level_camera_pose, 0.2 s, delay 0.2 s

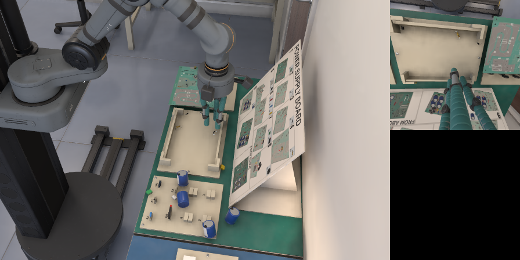R 57 920 895, -1 100 0, -61 -1 80, 25. Base. Camera 1775, 0 73 68, 100 0 0
R514730474499600500439499580025 B500500500

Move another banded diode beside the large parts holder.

R514730474499600500463500593025
